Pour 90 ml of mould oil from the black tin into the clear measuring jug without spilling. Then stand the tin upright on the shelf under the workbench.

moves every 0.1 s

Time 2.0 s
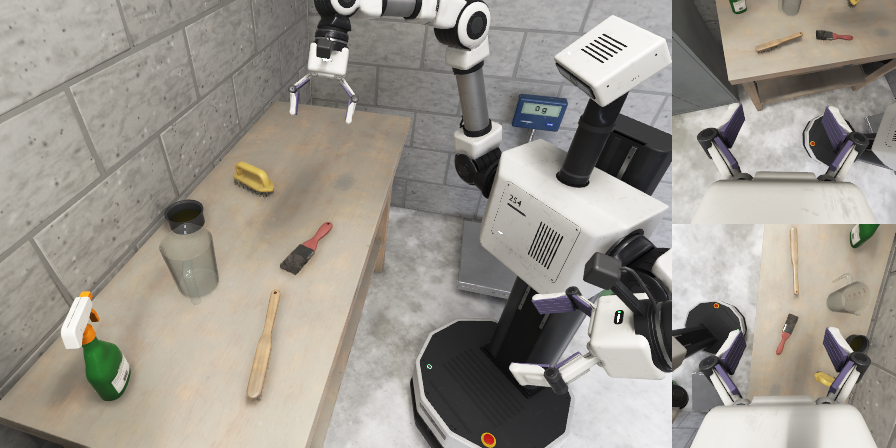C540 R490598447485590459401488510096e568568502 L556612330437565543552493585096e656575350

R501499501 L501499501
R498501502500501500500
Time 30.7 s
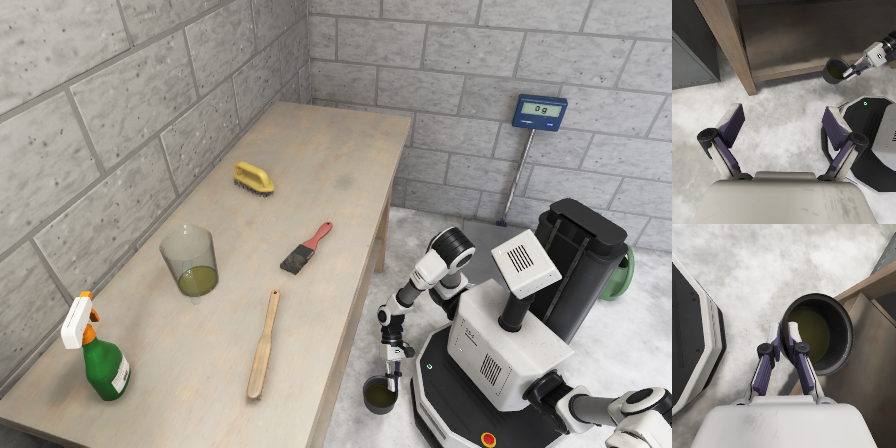C540 R543813424504572430412469464008e580705468 L556745330437565543552493585096e655708350

hold
R497501499500500500500
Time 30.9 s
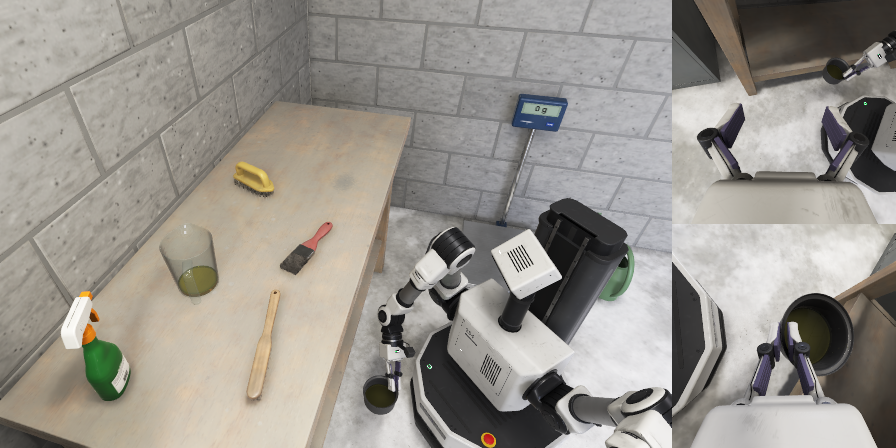C540 R544813424504572430412469464008e580705468 L556745330438565543552493585096e655708350

R492503497500501500500
R484507494500503499500
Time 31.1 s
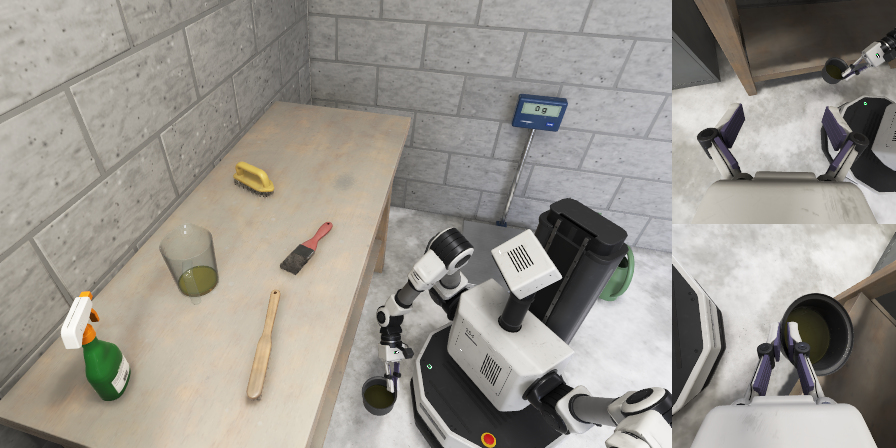C540 R542814423504572431412470464008e578706467 L556745330437565543552493585096e655708350

R476510491501505499500
R466516487501508500500
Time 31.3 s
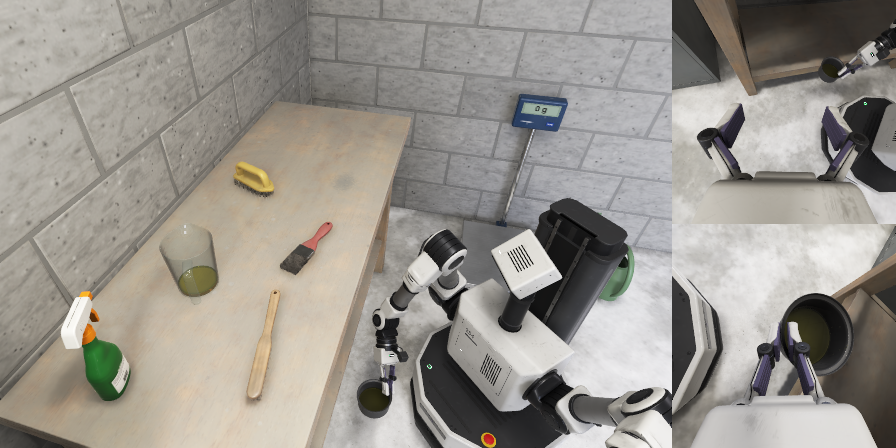C540 R537816421503572431410471467008e573708467 L556745330437565543552493585096e655708350

R458520485500512501500
R454523486500515501500
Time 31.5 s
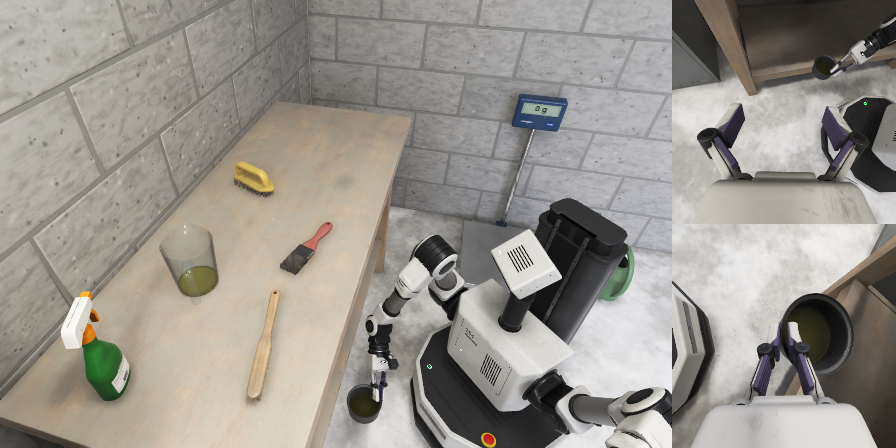C540 R529820418498573431408472473008e566711464 L556745330437565543552493585096e655708350

R454523488500518501500
R457523490500519501500
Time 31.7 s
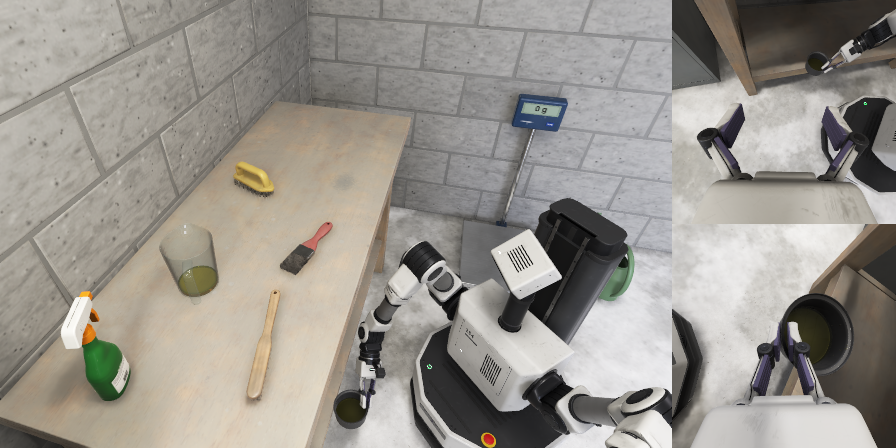C540 R519825415490573432405472484008e559715462 L556745330437565543552493585096e655708350

R460523493500520501500
R462524495500521501500
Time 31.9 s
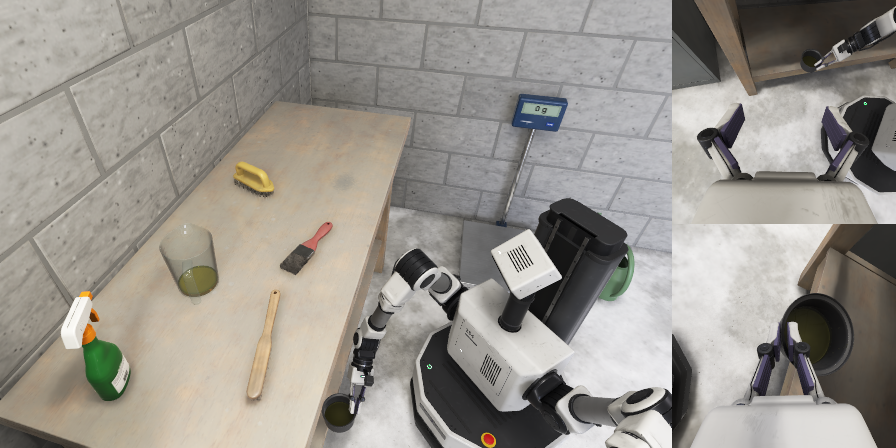C540 R511830413481573434404472497008e554720459 L556745330437565543552493585096e655708350

R463523496500521501500
R462522495501520502500
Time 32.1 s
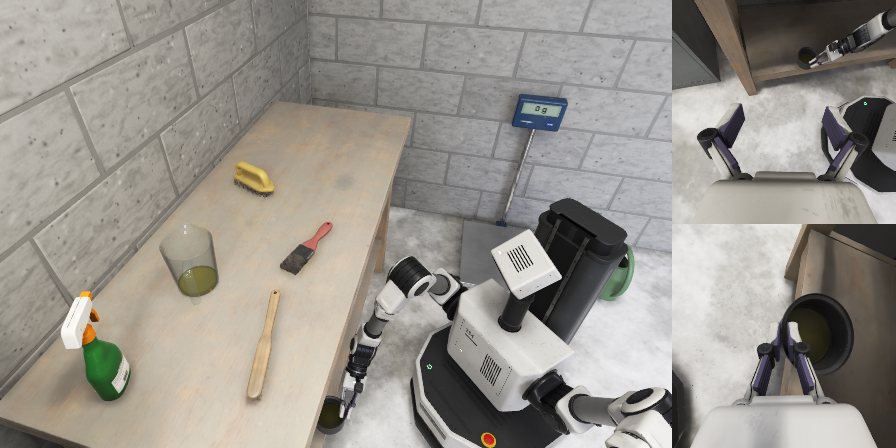C540 R503836412472573438405472511008e550724456 L556745330437565543552493585096e655708350

R460520494501520502500
R460519492500520501500
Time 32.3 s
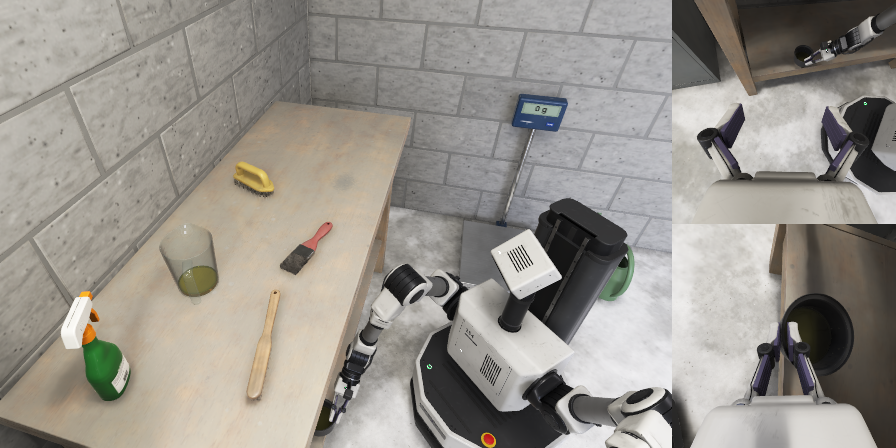C540 R495840411463573443407472524008e546729453 L556745330437565543552493585096e655708350

R461517490500518501500
R467515490500514502500
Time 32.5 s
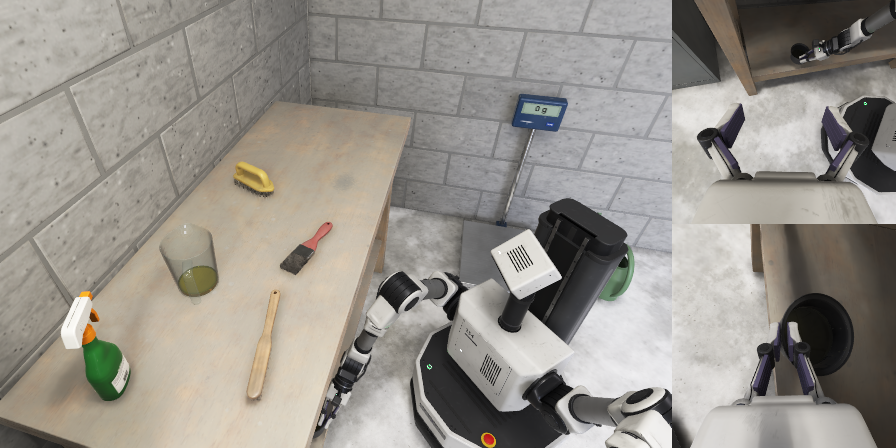C540 R486844409456573448411472535008e543734451 L556745330437565543552493585096e655708350

R475514491500511502500
R485513494500507501500
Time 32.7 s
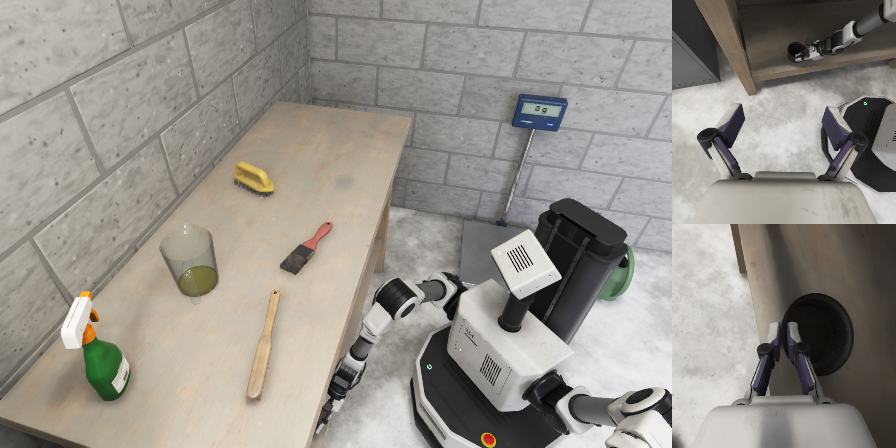C540 R482847408453573451413472541008e541738449 L556745330437565543552493585096e655708350

R492513497500504501500
R497510499
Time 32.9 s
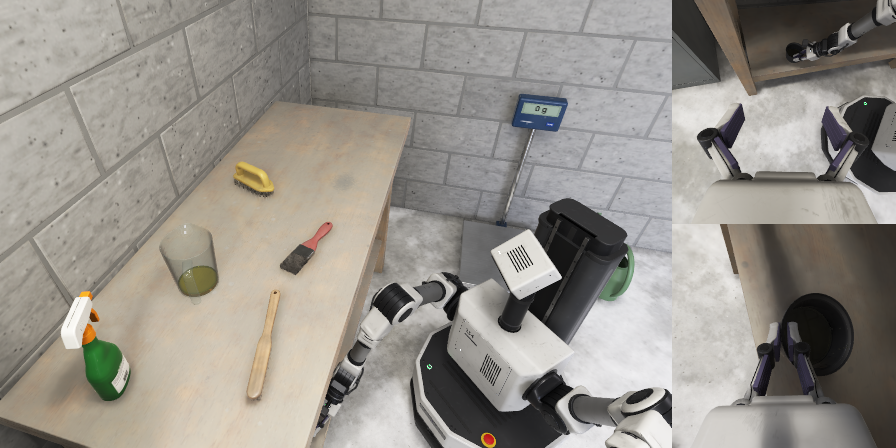C540 R479851406450573453415471545008e539741447 L556745330437565543552493585096e655708350

R500508500
R500505500
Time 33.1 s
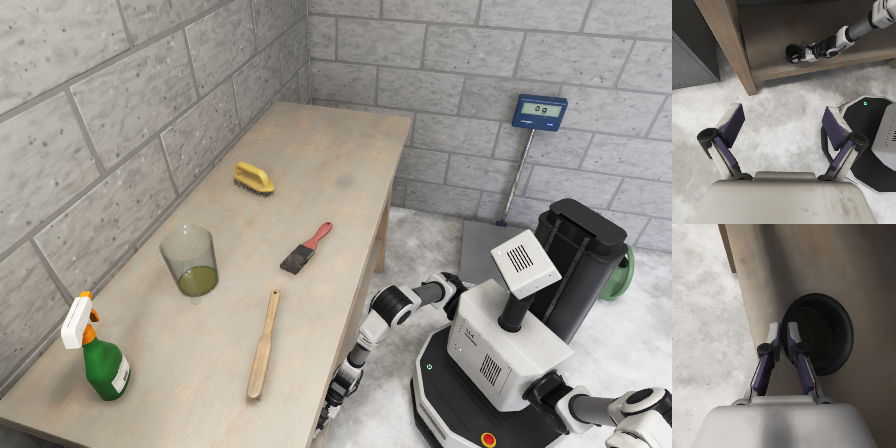C540 R479853406450573453416471545008e539743447 L556745330438565543552493585096e655708350

R500503501
hold
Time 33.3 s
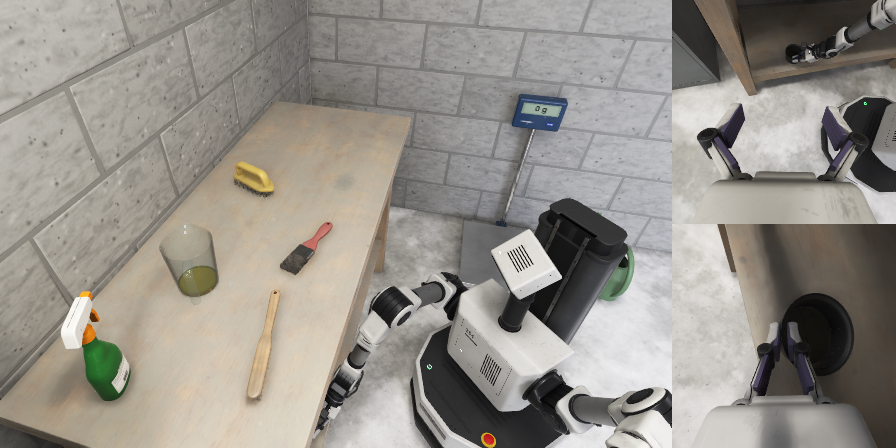C540 R479853406450573454416470545008e539743446 L556745330437565543552493585096e655708350

R501502501 L500500501
hold
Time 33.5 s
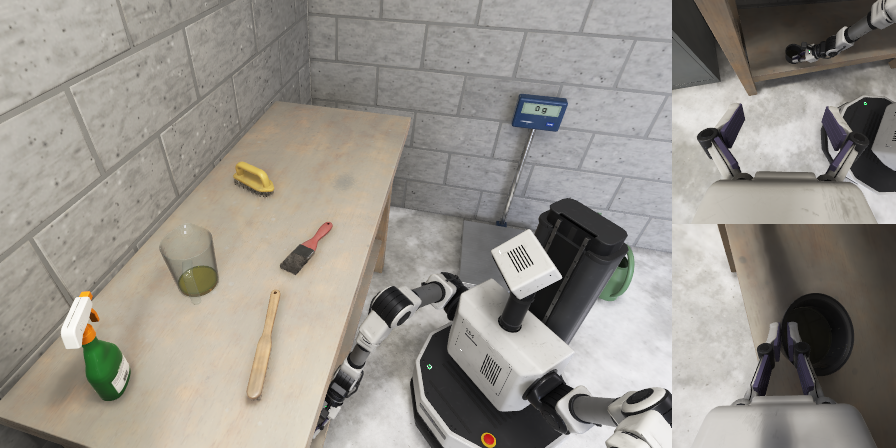C540 R479853406450573454416470545008e539743446 L556745330437565543552493585096e655708350

hold
R500502501500500499540
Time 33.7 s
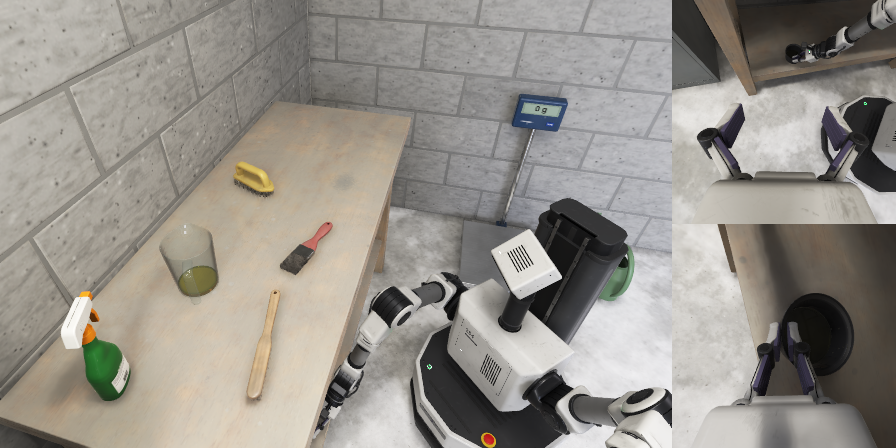C540 R479853406449573454416470545008e539743446 L556745330437565543552493585096e655708350

R500503501500500499540
R500501500499500500537
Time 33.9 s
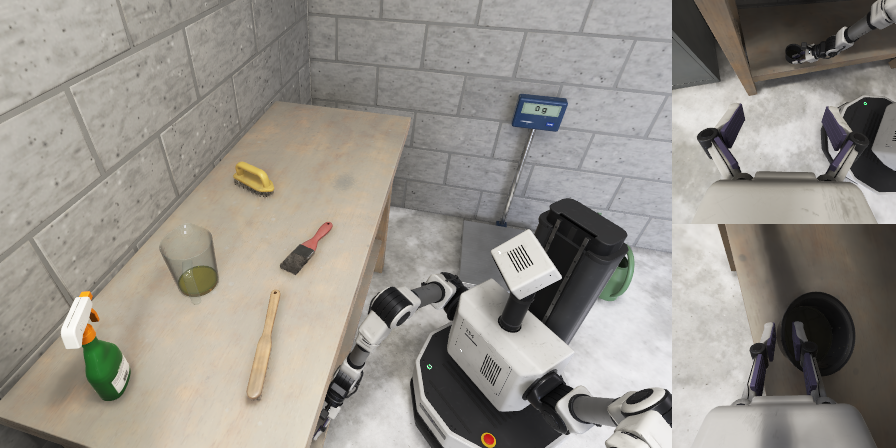C540 R479854406450573454416471545033e538744446 L556745330438565543552493585096e655708350

hold
hold
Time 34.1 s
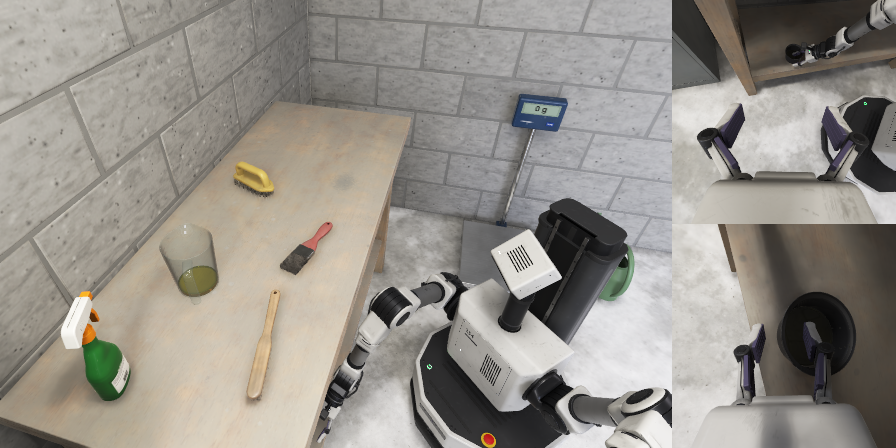C540 R479854406450573453416471545050e538744446 L556745330438565543552493585096e655708350

R500497501
R500494501
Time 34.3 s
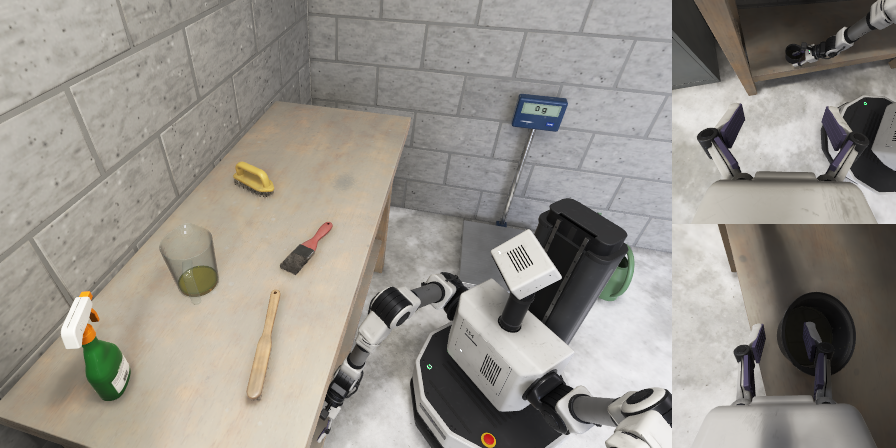C540 R479854406450573453416471545050e538744446 L556745330438565543552493585096e655708350

R502488501
R504482502500499500500
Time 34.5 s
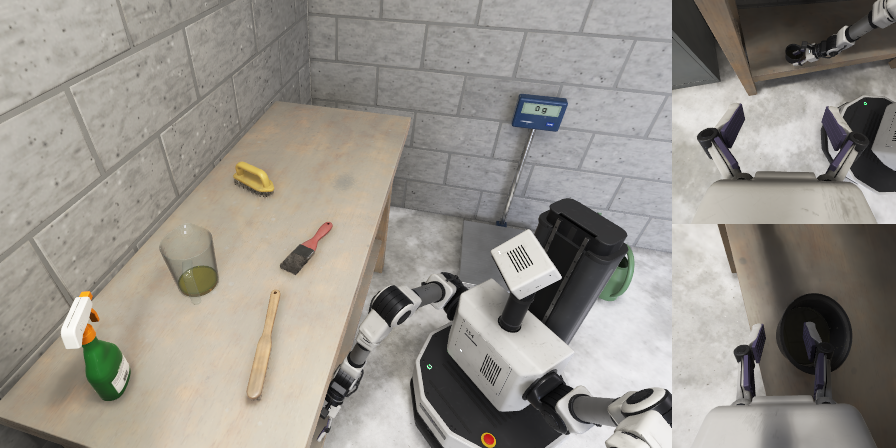C540 R479852406450573453416471545050e539742447 L556745330438565543552493585096e655708350

R513478505500495500500
R525479510500490499500
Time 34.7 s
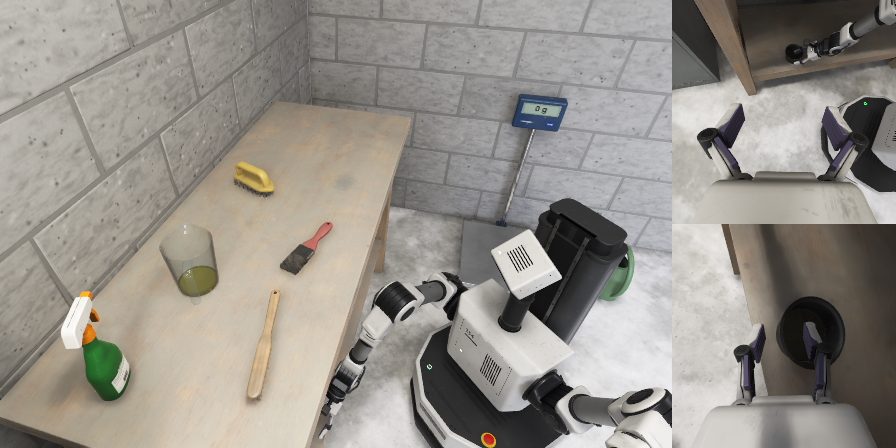C540 R481847407451573452415471543050e542738448 L556745330438565543552493585096e655708350

R535480512500486499500
R541481512500483499500
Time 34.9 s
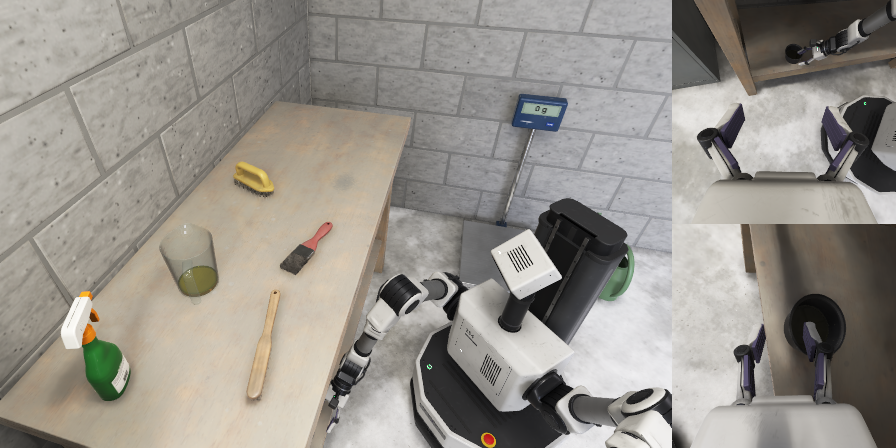C540 R486844409454573449412471537050e545733450 L556745330438565543552493585096e655708350

R542481509500481499500
R539480507500480499500
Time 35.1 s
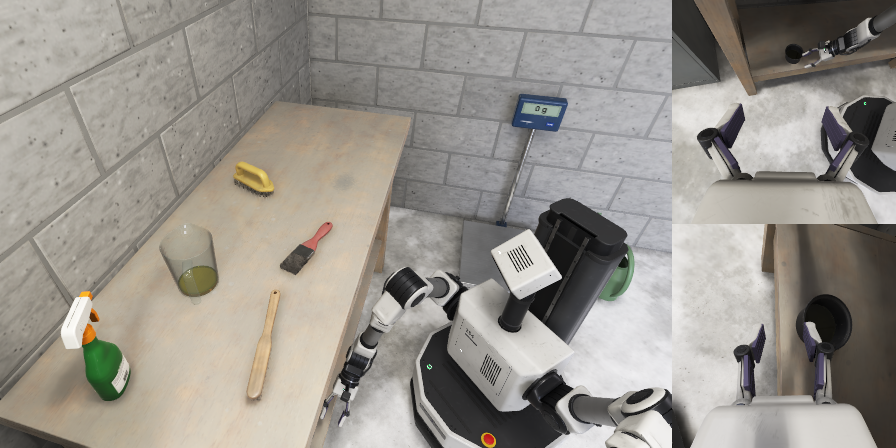C540 R497839412463573443407471523050e549728452 L556745330438565543552493585096e655708350

R531483505499483499500
R521488503499488499500
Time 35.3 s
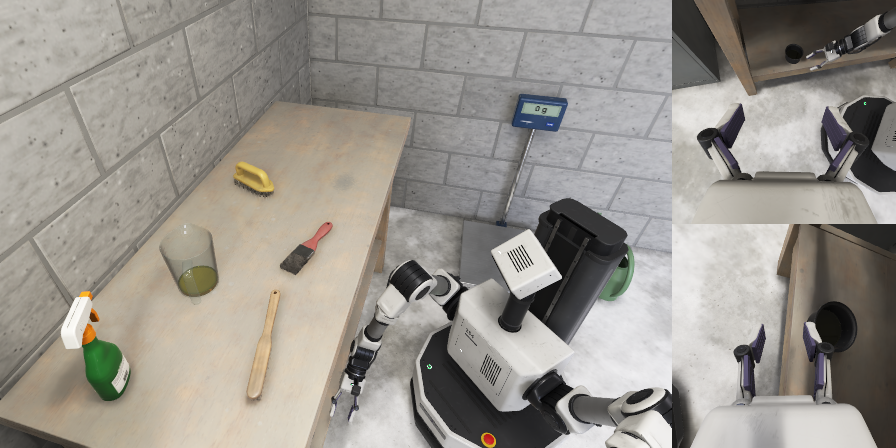C540 R503835413470573439405471511050e551724455 L556745330438565543552493585096e655708350

R511493501500493499500
R505497501
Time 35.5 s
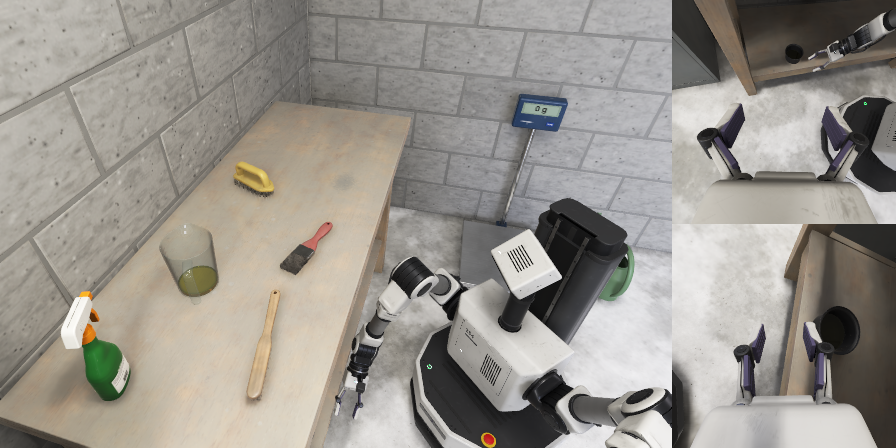C540 R506834413473573437405471507050e553722456 L556745330438565543552493585096e655708350

hold
hold
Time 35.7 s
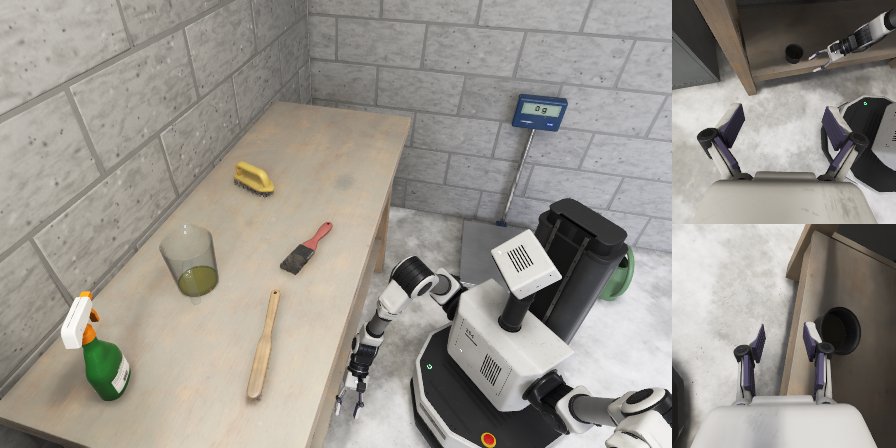C540 R506834413474573437404471506050e553722456 L556745330438565543552493585096e655708350

hold
hold
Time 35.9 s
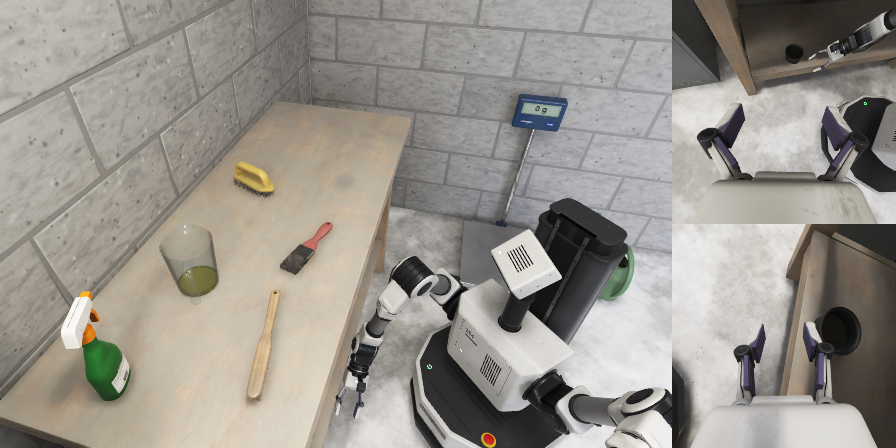C540 R506834413474573437404471506050e552722456 L556745330438565543552493585096e655708350

hold
R499499500
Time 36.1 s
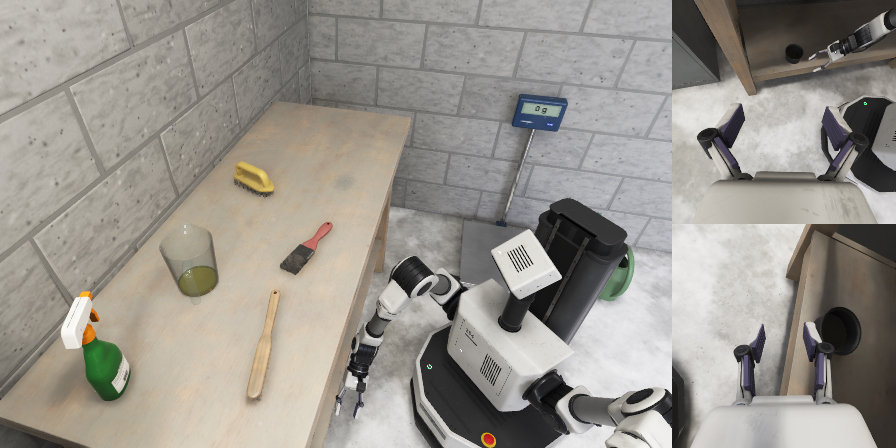C540 R506834413474573437404471506050e552722456 L556745330438565543552493585096e655708350

hold
hold
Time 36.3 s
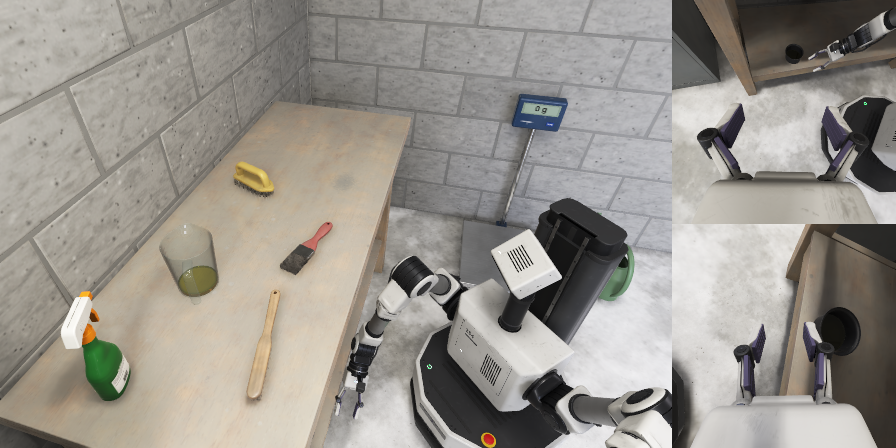C540 R506833413474573437404471506050e552722456 L556745330438565543552493585096e655708350

hold
hold
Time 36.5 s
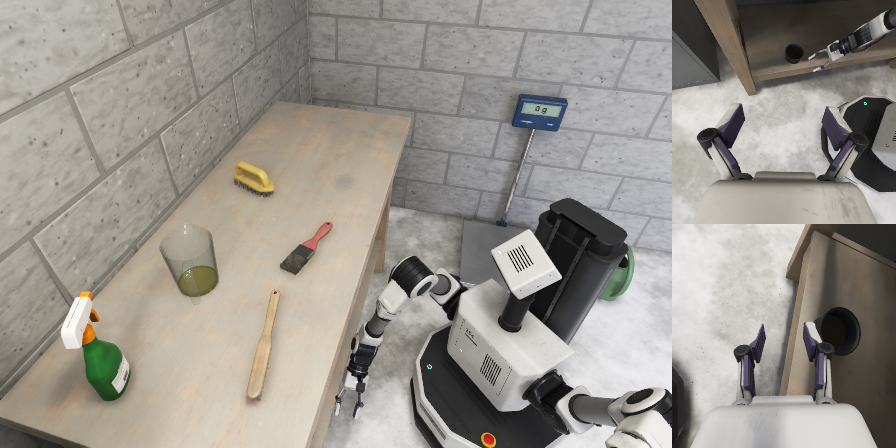C540 R506833413474573437404471506050e552722456 L556745330438565543552493585096e655708350

hold
hold
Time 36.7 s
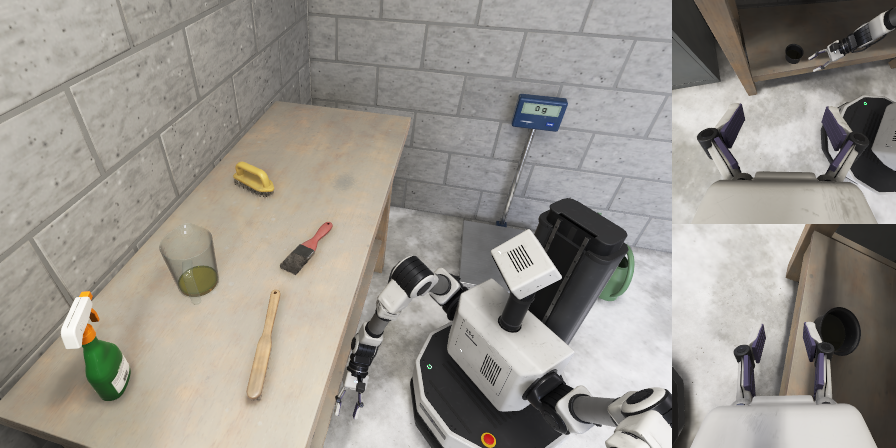C540 R506833413474573437404471506050e552722456 L556745330438565543552493585096e655708350

hold
hold
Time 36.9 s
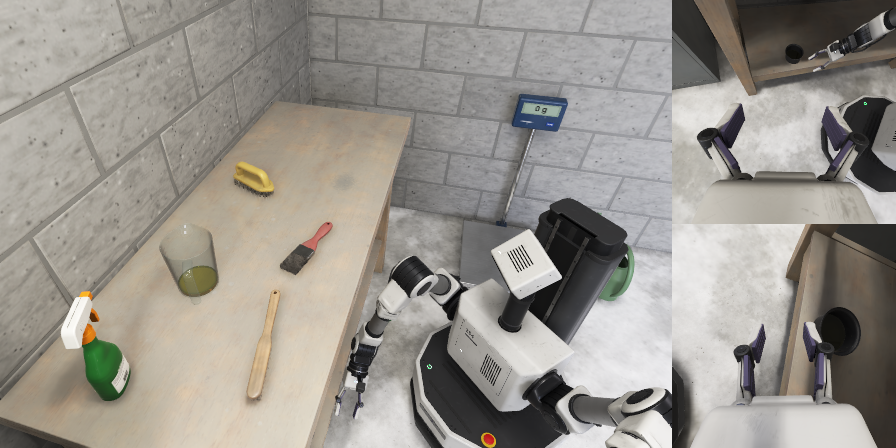C540 R506833413474573437404471506050e552722456 L556745330438565543552493585096e655708350

hold
hold
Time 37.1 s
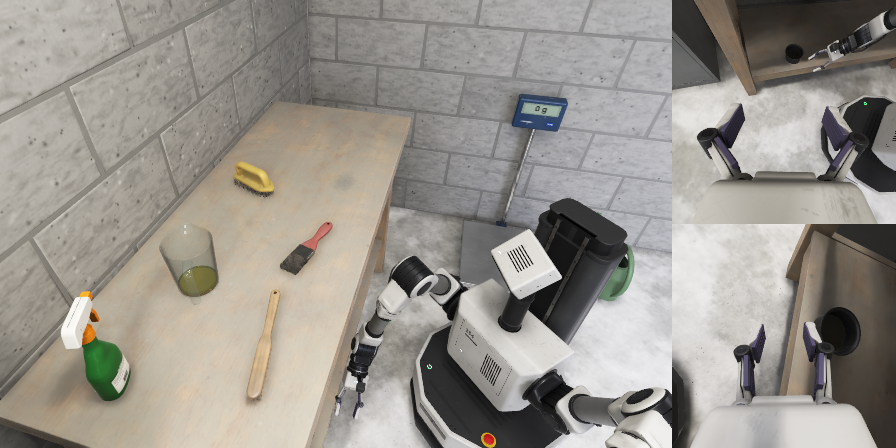C540 R506833413474573437404471506050e552722456 L556745330438565543552493585096e655708350

hold
hold
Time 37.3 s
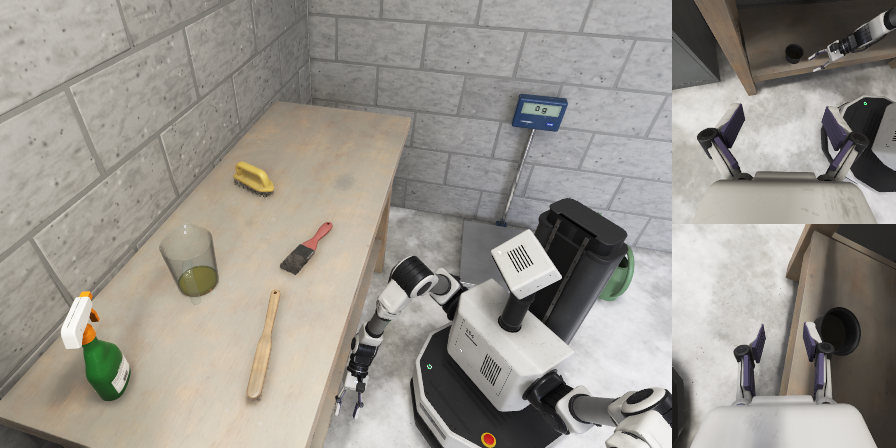C540 R506833413474573437404471506050e552722456 L556745330438565543552493585096e655708350

hold
hold
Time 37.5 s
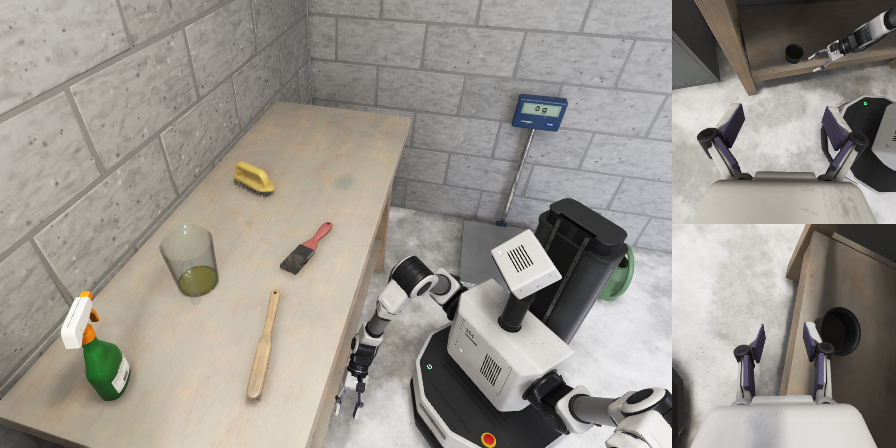C540 R506833413474573437404471506050e552722456 L556745330438565543552493585096e655708350

done
